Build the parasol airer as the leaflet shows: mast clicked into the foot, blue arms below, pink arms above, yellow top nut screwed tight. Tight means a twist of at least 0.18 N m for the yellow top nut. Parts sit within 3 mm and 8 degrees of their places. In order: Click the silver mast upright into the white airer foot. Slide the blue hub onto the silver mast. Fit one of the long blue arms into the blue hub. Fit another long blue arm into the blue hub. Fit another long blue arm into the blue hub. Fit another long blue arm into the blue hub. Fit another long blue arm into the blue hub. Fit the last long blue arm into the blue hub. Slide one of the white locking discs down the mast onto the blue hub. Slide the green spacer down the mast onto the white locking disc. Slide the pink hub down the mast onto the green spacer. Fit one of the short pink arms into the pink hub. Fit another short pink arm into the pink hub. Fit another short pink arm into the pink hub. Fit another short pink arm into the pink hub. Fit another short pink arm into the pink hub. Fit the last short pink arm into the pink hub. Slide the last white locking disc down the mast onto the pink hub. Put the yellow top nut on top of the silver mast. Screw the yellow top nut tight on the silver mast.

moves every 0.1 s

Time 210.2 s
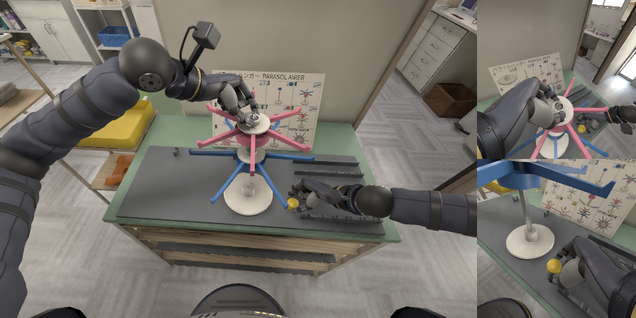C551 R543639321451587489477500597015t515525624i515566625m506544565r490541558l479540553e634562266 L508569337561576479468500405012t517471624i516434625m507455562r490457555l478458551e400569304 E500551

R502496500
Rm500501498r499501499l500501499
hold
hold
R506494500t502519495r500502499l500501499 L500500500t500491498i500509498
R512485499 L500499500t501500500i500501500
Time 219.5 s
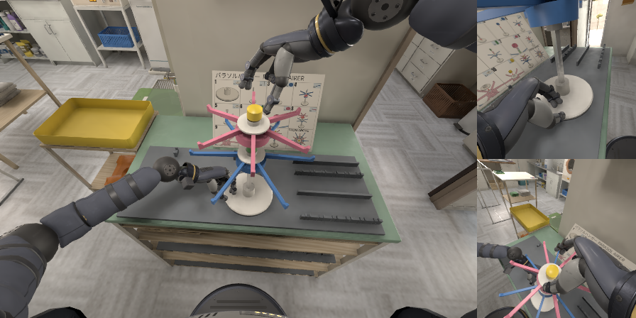C551 R509556337463590479450500587073t515504625i523593626m506593625r490540566l479539560e612523293 L492647334544585472426517435015t515472625i523441625m506442624r490459561l478460555e396604278 E500551

R497499502507461492500t500512500i500490500m500488500
R497500501508461493500t500508500i500490500m500488500
R498500501508462495500i500489500m500490500e480509519
R498500500509462496500t500503500i500490500m500495500
R498500500510462497500i500495500m500497500
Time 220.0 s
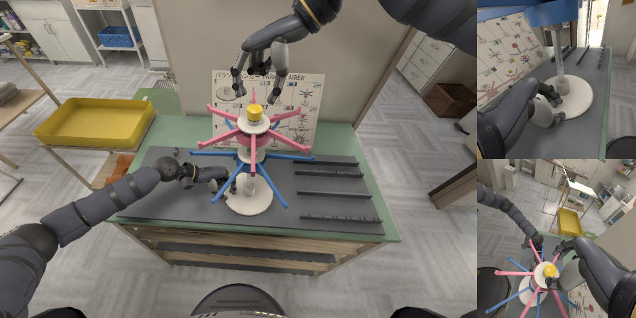C551 R509555337491597476405500532046t515515624i524578626m506576625r490540566l479539560e602529304 L492647334544585472426517435015t515472625i523441625m506442624r490459561l478460555e396604278 E500551

R499501500510462498500t500503500i500497500
R500501500510462499500t500501500i500498500e478505514
R500500499510462501500t500506499i500495499m500496499r500500499l500500499
R500503499510462503500t500501500i500499500m500499500r499500500l500501500
R501508499509462504500t500501500i500501500r500500501e481509511
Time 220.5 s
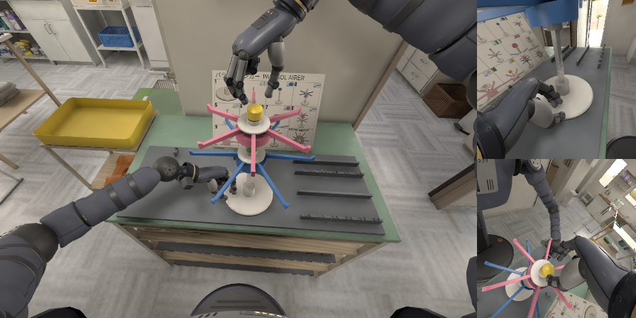C551 R509555337502600492405499468038t515520624i524572625m506573625r490540566l479539559e590534312 L492647334544585472426517435015t515472625i523441625m506442624r490459561l478460555e396604278 E500551

R501511500506463503500r500500501e478507511
R500511501503463501500m500501500e473505511
R500511501501473500500l500499500e478506509
R500511501
R501511501
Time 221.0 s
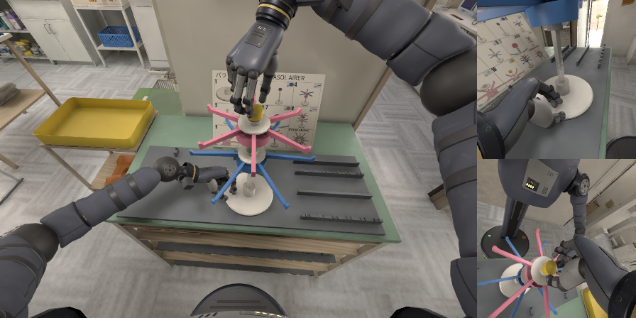C551 R509561337500600500439500421040t515519624i524574626m506574625r490540567l478539560e581538316 L493647333545585472426517435015t515471625i523441625m506442624r490459561l478460555e396604277 E500551

R502511501
R501508502
hold
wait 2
Rt500502500i500498500m500499500
R501500501t500505500i500495500m500495500
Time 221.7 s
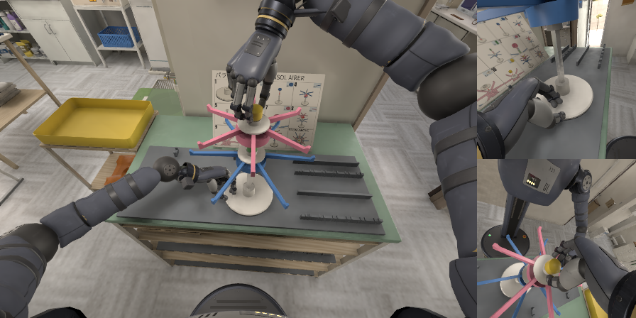C551 R509564337500600500439500421039t515520624i524574626m506574625r490540567l478539560e581539316 L492647334544585472426517435015t515471625i523441625m506442624r490459561l478460555e396604278 E500551

Rt500505500i500495500
Rt500505500i500494500m500495500
Rt500504500i500494500m500495500
Rt500499500i500494500m500495500
Ri500499500m500495500
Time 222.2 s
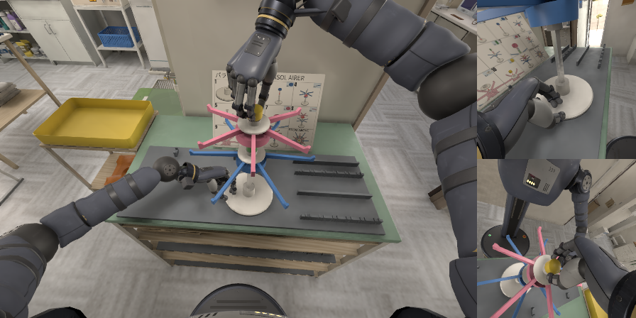C551 R509564337500600500439500421029t515522625i524567626m506566626r490540567l478539560e581539316 L492647334544585472426517435015t515471625i523441625m506442624r490459561l478460555e396604278 E500551

Rt500508498i499496499m500498499r500500499
Rt501519495i499492497m500495497r500500497l501501498
Rt501521495i499490497m500494497
Rm500493497r500500497l501501497
R501500501500510500500i499489497r500500497
R501501501500526500500r500500497l501500498
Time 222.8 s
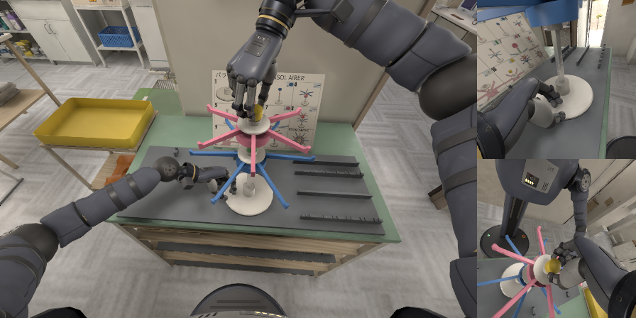C551 R509564337500600500437500422025t515526624i524567625m506566625r490540563l479540557e583540316 L492647333544585472426517435015t515471625i523441625m506442624r490459561l478460555e396604278 E500551

R501501501500540500500t503517495r500500497l500500498e535494485
R501500501500550500500
R501500501500555501500t505519495i497489497m500492498r500500497l500500498
R501500501500555501500t505522494i497487497m500491497l500501498e534482475
R500500501500552501500t505525492i497486496m499490496r500501497l500501498e524469475
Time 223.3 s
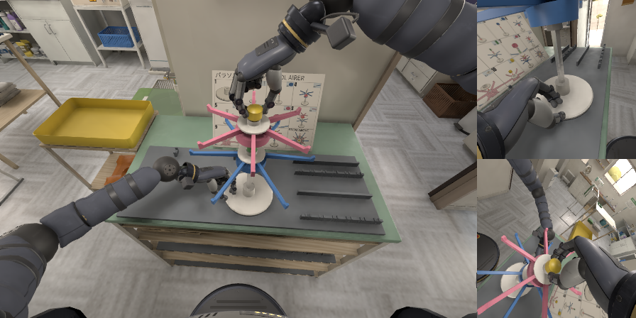C551 R509564337501600500400501505025t514526624i524567626m506566625r490540559l479540554e602534305 L492647334544585472426517435015t515471625i523441625m506442624r490459561l478460555e396604278 E500551

R500500500501548501500l500501498
R500500500501546500500l500501498
R500500501500545500500r500501499
R499500501500545500500e485467494
R499500501500548500500
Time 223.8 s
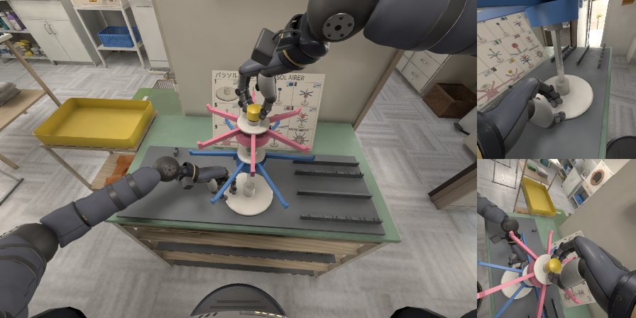C551 R509564337500600500433500574024t514527624i524566626m505565624r490541557l478542551e603517298 L492647334544585472426517435015t515471625i523441625m506442624r490459561l478460555e396604278 E500551

R499500501500551499500t506525492r499501499
R499500501500554499500e454465504
R499500501500556499500
R499500501500557499500e442473504
R499500501500557499500e440477501
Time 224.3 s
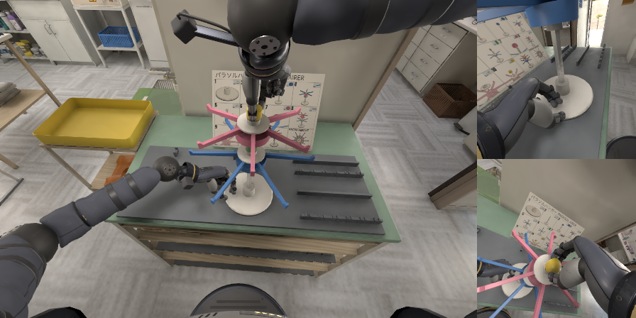C551 R509564337499600500535500594024t514527624i524567626m505565624r490542556l478542551e579501299 L492647334544585472426517435015t515471625i523441625m506442624r490459561l478460555e396604278 E500551

R499500501500553499500
R499500501499545499500
R500500502499531499500e472499503
R500500501499514499500
hold
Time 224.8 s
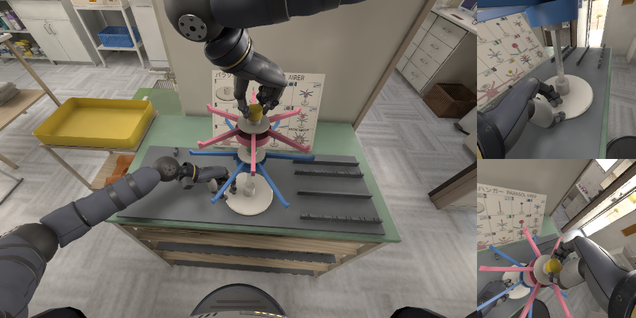C551 R509564337500600501586500551024t514527624i524567626m505565624r490542556l478542551e561497300 L492647334544585473426517435015t515471625i523441625m506442624r490459561l478460555e396604278 E500551

hold
R499500502500500500500t505517495i498488496m501494498r500501499
hold
R500500501t505518495r500501500
Rt505521494i498486496m500492497
Rt505523493i498485496m500491497
Rt502512497i499492498m500495498
Rt500499500i500500499m501500500
Rt500498500i500501500m500502500
Rt500497500i500503500m500503500
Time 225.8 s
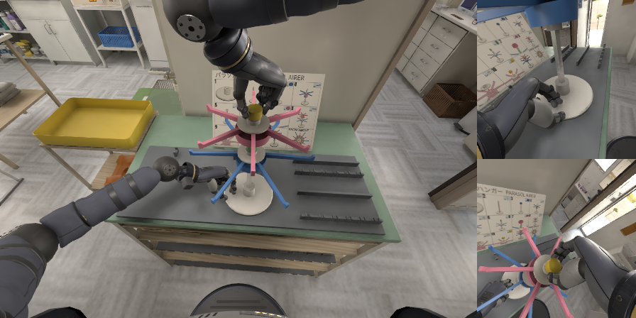C551 R509564337500600501586499551027t515525624i524568625m506567625r490543556l478542551e561497300 L492647334544585473426517435015t515471625i523441625m506442624r490459561l478460555e396604278 E500551

Rt500497500i500504500m500504500
Rt500495500i500506500m500506500r500499502l500499501
Ri500504500m500506500r500497503l501497503
Rm500504500r500497504l501498505
Rm500501500r500499506l501499503
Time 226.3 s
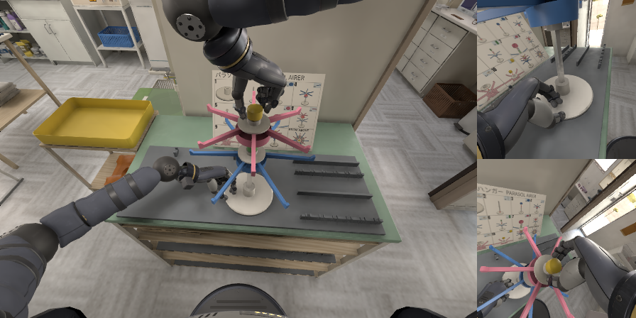C551 R509564337500600501586500551040t514520624i524574626m506575625r490540559l478539554e561497300 L492647334544585472426517435015t515471625i523441625m506442624r490459561l478460555e396604278 E500551

Rr500500504l500500502
R500500501499492500500l500500502
R500500501499478500500r500500502
R501500501500463500500r500500502
R502500501500451501500r500500502l501500502e544504495
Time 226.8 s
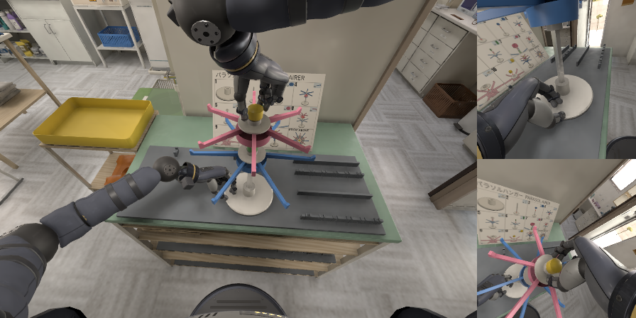C551 R509564337500600500566500575040t514519624i524574626m506574625r490540564l478539557e568498300 L493647334545585472426518435015t515471625i523441625m506441624r490459561l478460555e396604278 E500551

R502500501500445501500r500500502
R501501501500444500500
R501501501500444500500l500500501e553526494
R501500501500445500500l500500501
R501500501500448501500
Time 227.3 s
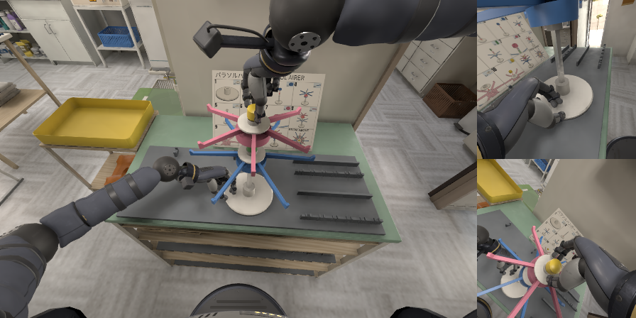C551 R509564337501600500469501595040t514519624i524574626m506574625r490540566l479539559e596509297 L492647334544585473426517435015t515471625i523441625m506441624r490459561l478460555e396604278 E500551

R501501502500451501500e531533500
R501501502500454501500
R500501502500455501500
R500501502499455500500
R501501502499454500500
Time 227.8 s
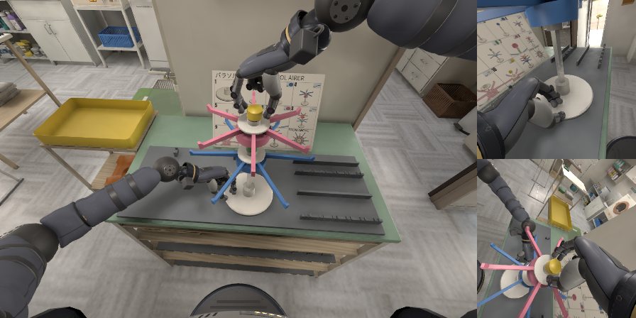C551 R509564337501600500407501537040t514519624i524574626m506574625r490540566l479539559e605526301 L492647334544585473426517435015t515471625i523441625m506441624r490459561l478460555e396604278 E500551

R500501501499451500500
R500501501500448500500
R500501501500446500500
R500501501500446500500e459510523
R500501501499453500500
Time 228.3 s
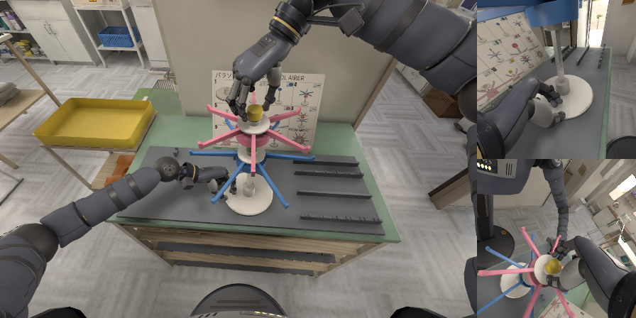C551 R509564337500600501416500445040t514519624i524574626m506574625r490540566l479539559e590538312 L492647334544585472426517435015t515471625i523441625m506442624r490459561l478460555e396604277 E500551

R500500501499464499500
R500500501500481499500
hold
hold
hold
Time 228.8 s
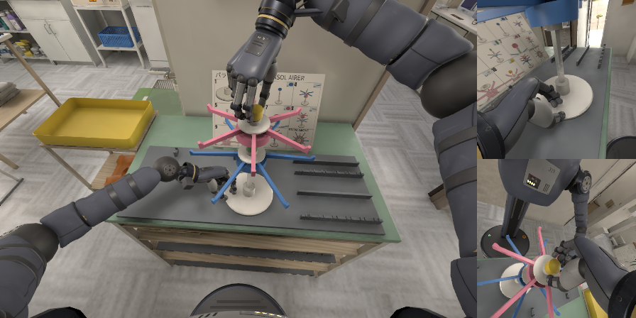C551 R509564337500600500439500421040t514519624i524574626m506574625r490540566l479539559e581538316 L492647334544585473426517435015t515471625i523441625m506441624r490459561l478460555e396604278 E500551

Rt501505500i500494500m500496500
hold
Ri500494500m500496500
Rt500504500i500494500m500496500
Rt500499500i500494500m500496500
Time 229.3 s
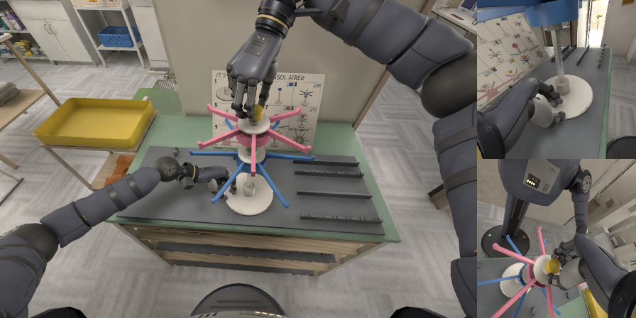C551 R509564337500600500439500421030t515523624i524568626m506570625r490540566l479539559e581538316 L492647334544585472426517435015t515471625i523441625m506441624r490459561l478460555e396604278 E500551

Ri500499500m500496500
Rm500496500
R501501501m500496500
Rt500502500i500497499m500499500
Rt501512498i499492498m500496498r500500498l500500499
Rt502522494i498488496m500491496r500500497l501500497
Ri498488497
R501501501500504500500t501517496i499490497m500492497r500500497l501501497
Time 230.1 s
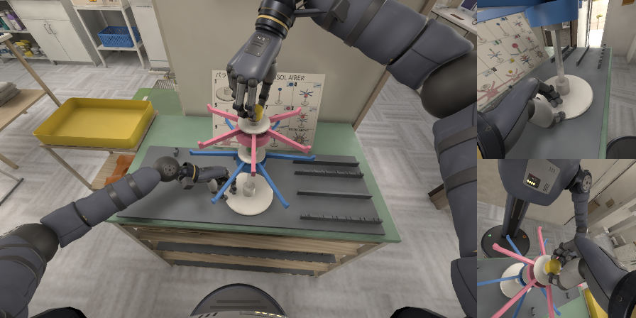C551 R509564337500600500439500421025t515525624i524565625m506565625r490540564l479539557e582538316 L492647334544585472426517435015t515471625i523441625m506441624r490459561l478460555e396604278 E500551

R501501501500518500500t501516496r500500497l501501497e518497493
R501501501500533500500
R501501501500546500500t502519495i498490497m499491497r500500497l500500498
R501501501500553501500t503521494i497489497m499490496l500500498e541489477
R501501501500554501500t504524493i497488497m499489496r500501497l500500498
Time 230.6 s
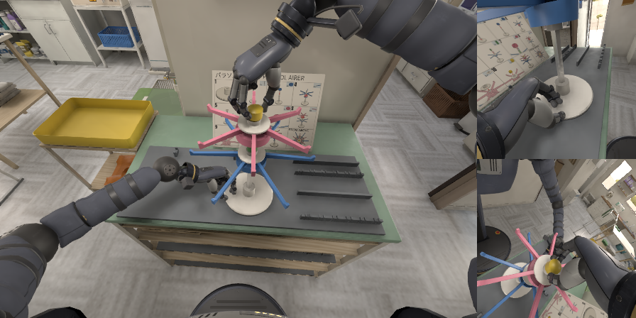C551 R509565337501600500403501474025t514525624i524564625m506565625r490540560l479540554e597535309 L492647334544585472426517435015t515471625i523441625m506441624r490459561l478460555e396604277 E500551

R501500501500552501500i498487496l500501498
R500500501500549501500r500501498e518470477
R500500501500547501500r500501498
R501500500500546500500e499464484
R500500500501545500500r499501499l500501499
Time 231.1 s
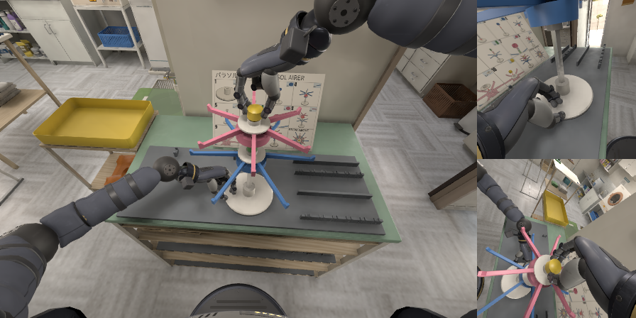C551 R509564337500600499416500554025t514525624i525564625m506565625r490542557l479541552e605520298 L492647334544585472426517435015t515471625i523441625m506441624r490459561l478460555e396604278 E500551

R500500500501546500500
R500500500500549500500e470464498
R499501500500553500500
R499501500500555499500e449466503
R499500500500556499500
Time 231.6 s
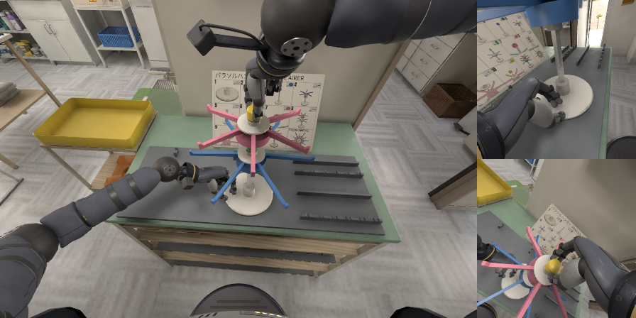C551 R509565337499600500502500600024t514525624i525564625m506565625r490542556l478542551e588502297 L492647334544585472426517435015t515471625i523441625m506441624r490459561l478460555e396604278 E500551

R499500500500557499500e441478504
R499500500500557500500
R499500500500550499500e452492503
R499500500499540499500t506524493i497487496r500501500e460494499
R499500500500524500500
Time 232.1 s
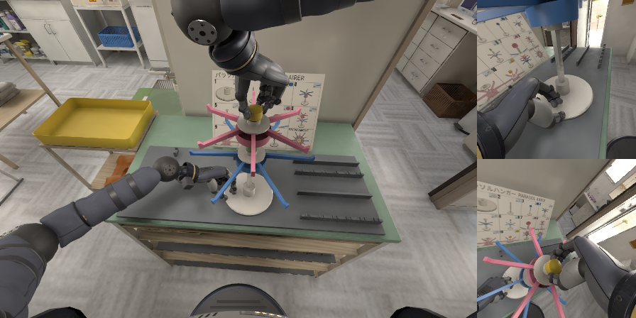C551 R509564337500600500582500557025t514525624i524564625m506565625r490542556l478542551e562495298 L492647334544585472426517435015t515471625i523441625m506441624r490459561l478460555e396604278 E500551

R499500500500509500500
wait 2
Rt503519494i498489496m500491496
Rt501507499i499496499m500496499
Rt500499500i500501500m500501500
Rt500498500i500502500m500502500
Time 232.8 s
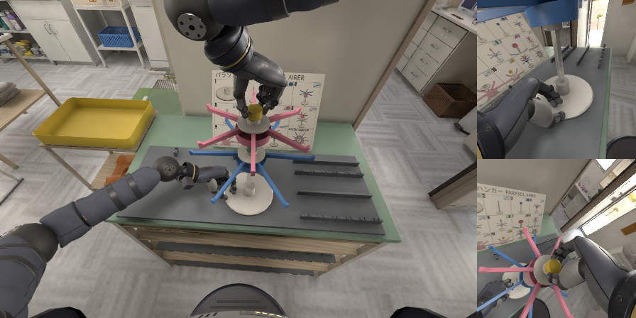C551 R509564337500600500586500551028t516524624i524567626m506567625r490543556l478542551e560495298 L492647334544585473426517435015t515471625i523441625m506441624r490459561l478460555e395604278 E500551

Rt500497500i500503500m500503500
Rt500496500i500503500m500503500
Rt500495500i500508500m500507500r500498504l500499501
Rt500497500i500506500m500507500r500499504l501498505
Rm500504500r500497504l500498504
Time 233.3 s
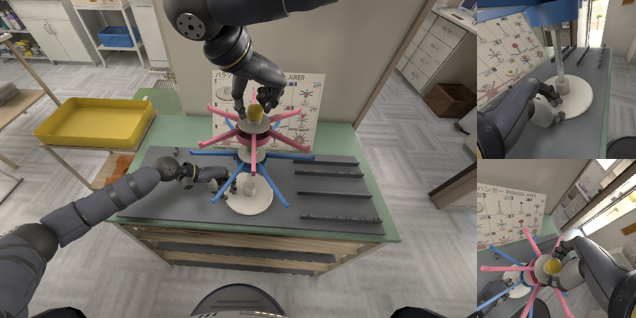C551 R509564337500600500586500551041t515519624i524575626m506575625r490541560l478540554e560495298 L492647334544585473426517435015t516471625i523441625m506441624r490459561l478460555e396604278 E500551

Ri500500499r500499505l501498504
R500501501500499500500m500499500r500499505l500499505
R500500501500486500500l501500504
R501500501500471500500
R502500501500458500500r500500501e537500495
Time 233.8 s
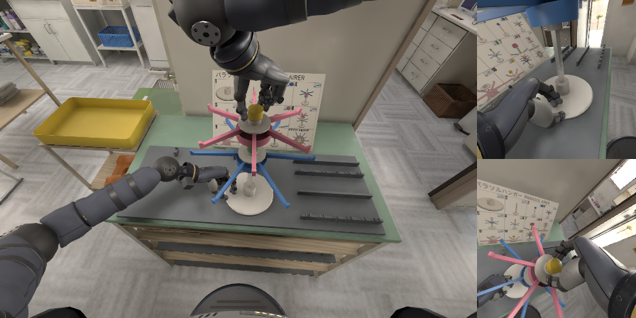C551 R509564337500600500568500574040t515519624i524574625m506574625r490540565l479539559e565495298 L493647334545585473426518435014t516471625i523441625m506441624r490459561l478460555e396604278 E500551

R502500501500448500500r500500501
R501500501500444500500e555514495
R501501501500444500500
R500500501500446500500e553528497
R501500501500448501500
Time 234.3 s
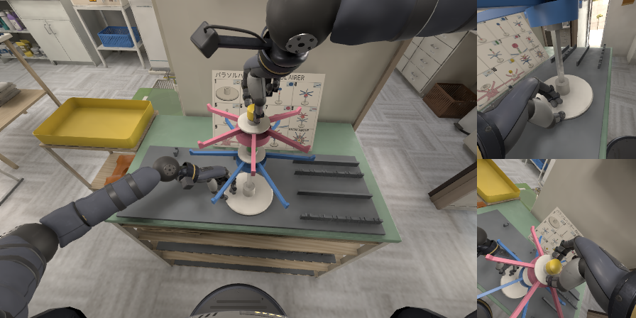C551 R509564337501600500472500596040t515519624i524574625m506574625r490540566l479539559e592504296 L492647334544585473426517435014t516471625i523441625m506441624r490459561l478460555e396604278 E500551

R501500501500450501500e538533499
R501501501500453501500
R500501502500454501500e519542511
R500501502499454500500e510547517
R501501502499453500500
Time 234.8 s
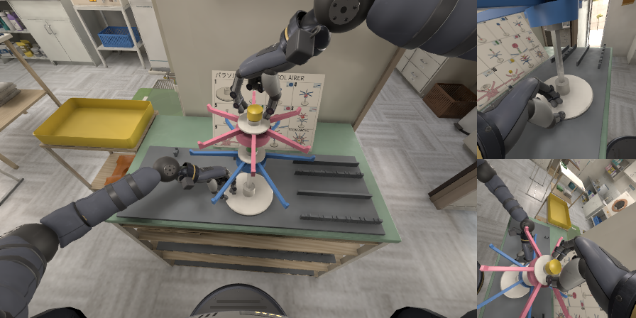C551 R509564337501600500408501540040t515519624i524574625m506574625r490540566l479539559e605524300 L492647334544585473426517435014t516471625i523441625m506441624r490459561l478460555e396604277 E500551

R501501501499451500500
R500501501500450500500
R500501501500447500500
R500501501500445500500e462513524
R499501501499449500500
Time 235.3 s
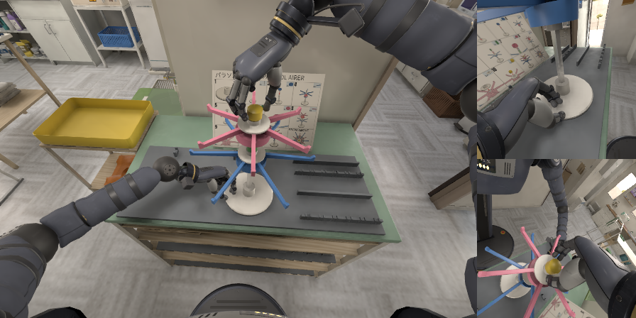C551 R509564337499600501415500447040t515519624i524574625m506574625r490540566l479539559e593537311 L492647334544585473426517435014t516471625i523441625m506441624r490459561l478460555e396604277 E500551

R499501501499456500500
R500501501500471499500
R501501501500487499500
hold
R501500500
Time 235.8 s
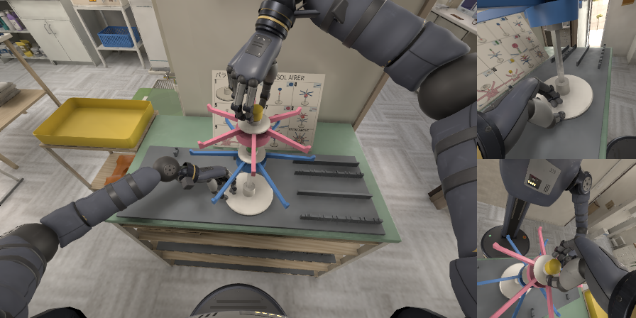C551 R509564337499600500440499420040t515519624i524574625m506574625r490540566l479539559e581539316 L492647334544585473426517435014t516471625i523441625m506441624r490459561l478460555e396604278 E500551

Rm500499500
Rt500505500i500496500m500495500
hold
Rm500495500
Rt499504500i500496501m500495500
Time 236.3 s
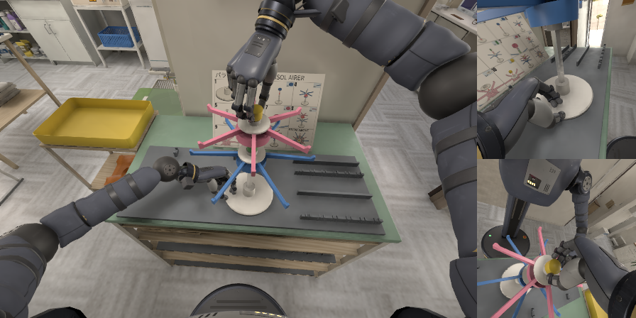C551 R509564337500600500439500421032t516523624i524570625m506569625r490540566l479539559e581539316 L492647334544585473426517435014t516471625i523441625m506441624r490459561l478460555e396604278 E500551

Rt499499500m500495500
Ri500496500m500495500
Ri500494500m500499500
Ri500494500
Ri500497500
Rt501511498i499496498m500494498r500500499
Rt502521495i498491496m500490496r500500497l500500497
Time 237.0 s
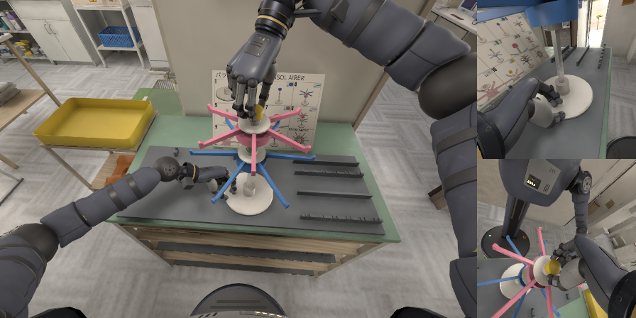C551 R509564337500600500439500421029t515521624i524565626m506566626r490540566l479539559e581539316 L492647334545585473426517435014t516471625i523441625m506441624r490459561l478460555e396604278 E500551

Rt502527492i498487495m500487494
R501500501500510500500m500488495r500500497l501500497e510496496
R501500501500525500500i498487496m499488495r500500497l501501498
R501500501501539500500t502522494i498488497m499489496l501501498
R501500501501549500500t503519495i498490497m499490496r500500497l500500498e541491479
